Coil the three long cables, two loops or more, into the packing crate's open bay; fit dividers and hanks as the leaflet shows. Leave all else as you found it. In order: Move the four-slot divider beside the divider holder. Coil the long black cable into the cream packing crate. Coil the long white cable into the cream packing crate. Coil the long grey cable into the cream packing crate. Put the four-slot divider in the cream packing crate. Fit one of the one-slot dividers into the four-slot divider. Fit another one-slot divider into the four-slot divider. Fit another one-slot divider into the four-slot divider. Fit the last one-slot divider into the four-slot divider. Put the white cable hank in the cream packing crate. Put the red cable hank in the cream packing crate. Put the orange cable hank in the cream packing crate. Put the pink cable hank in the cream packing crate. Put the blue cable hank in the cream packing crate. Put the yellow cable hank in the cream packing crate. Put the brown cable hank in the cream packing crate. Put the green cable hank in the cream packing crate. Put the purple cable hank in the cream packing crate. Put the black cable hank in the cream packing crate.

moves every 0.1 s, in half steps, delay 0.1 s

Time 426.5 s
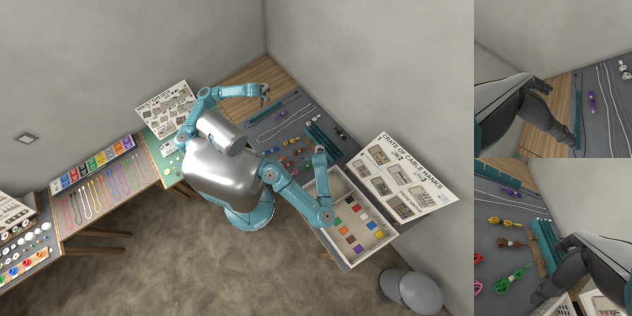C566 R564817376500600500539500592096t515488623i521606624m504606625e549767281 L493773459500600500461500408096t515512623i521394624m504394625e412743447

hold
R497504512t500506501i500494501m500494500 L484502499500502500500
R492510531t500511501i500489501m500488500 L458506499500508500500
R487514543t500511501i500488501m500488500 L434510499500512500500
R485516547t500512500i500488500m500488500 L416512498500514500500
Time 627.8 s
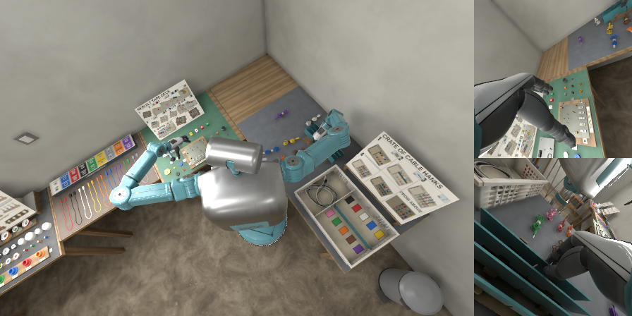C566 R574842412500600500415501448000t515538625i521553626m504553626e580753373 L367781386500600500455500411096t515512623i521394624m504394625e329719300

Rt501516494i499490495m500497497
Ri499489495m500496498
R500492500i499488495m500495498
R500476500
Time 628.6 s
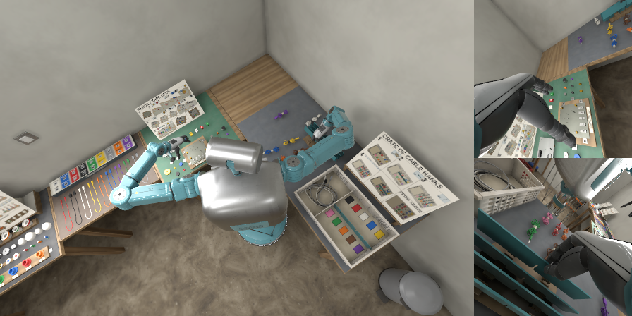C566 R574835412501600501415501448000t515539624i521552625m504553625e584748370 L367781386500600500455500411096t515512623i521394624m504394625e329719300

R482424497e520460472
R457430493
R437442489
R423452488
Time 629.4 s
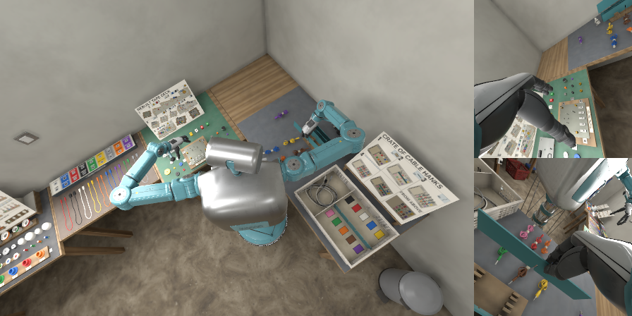C566 R553810408501600501415501448000t515539624i521552625m504553625e590738361 L367781386500600500455500411096t515512623i521394624m504394625e329719300

hold
hold
hold
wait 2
B500500496
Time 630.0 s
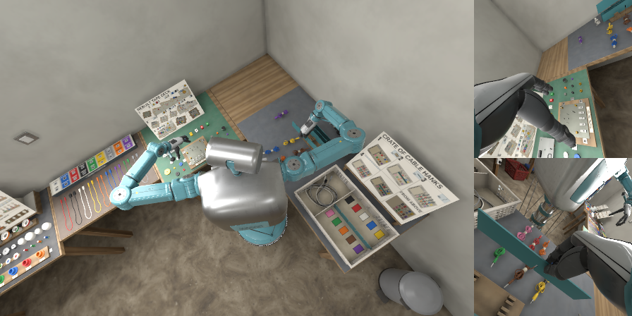C566 R551810408500600501415501448000t515539624i521552625m504553625e590738361 L367781387500600500455500411096t515512623i521394624m504394625e329719300

B501499488
B501499479
R502500502 B502499471
B502498463
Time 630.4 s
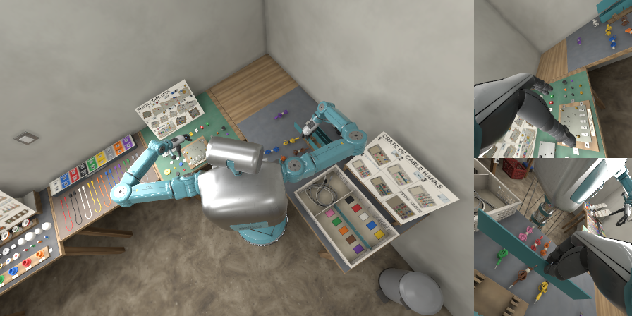C566 R555810405500600500413501450000t515539624i521552625m504553625e592738357 L369781390500600500451500413096t515512623i521394624m504394625e329719305

B503498456
Rt502515494m500496498 B504498449
B504497442
B504497436
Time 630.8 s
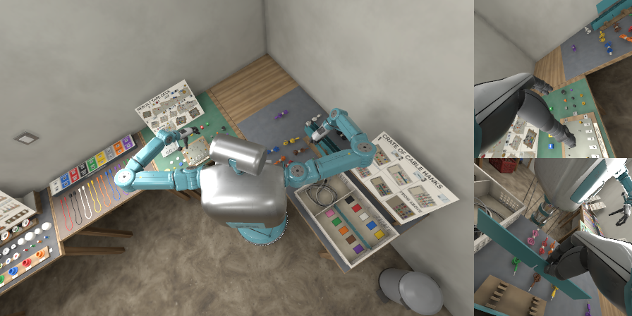C566 R567810394500600500407501462000t515539624i521552625m504553625e598738341 L382781403500600500440500420096t515512623i521394624m504394625e330719324

B504497432
B505496428
B505496424
B505496421
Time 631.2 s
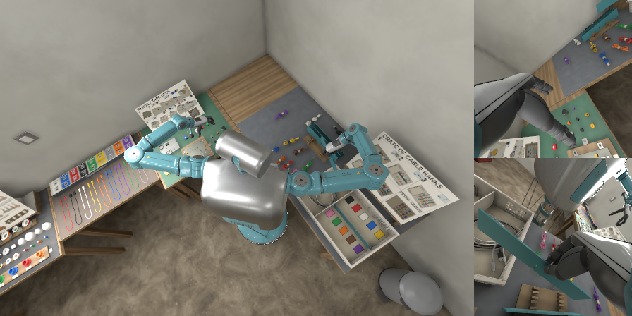C566 R584810372501600500402501482000t515539624i521552625m504553625e602738314 L404781420500600500425500434096t515512623i521394624m504394625e337719353

B505496420
B505496419
B505496419
B505496420
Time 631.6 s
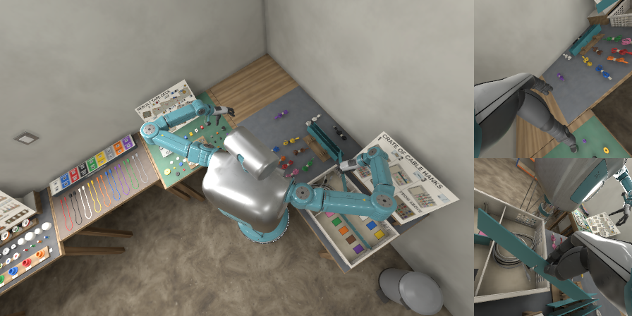C566 R597810343501600500400501507000t515539624i521552625m504553625e601738282 L434781433500600500411500454096t515512623i521394624m504394625e353719385

B505496422
B505496425
B505497429
B505497433
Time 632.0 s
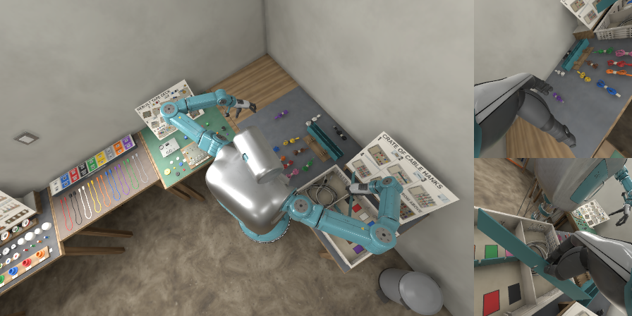C566 R602810312501600500405501531000t515539624i521552625m504553625e591738252 L466781439500600500403500477096t515512623i521394624m504394625e376719411

B504497438
B503497444
B503498451
B503498458
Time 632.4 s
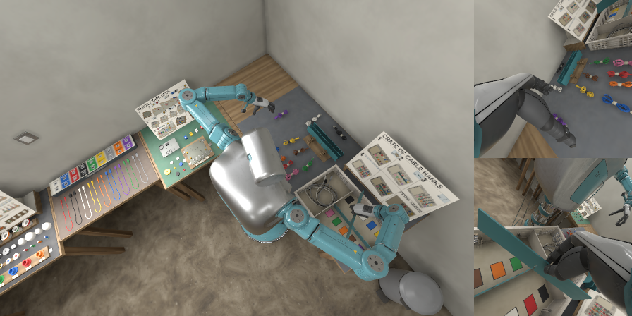C566 R602810290501600500412501547000t515539624i521552625m504553625e579738231 L489781438500600500400500494096t515512623i521394624m504394625e398719428

B503498465
B502499473
B501499481
B500500490
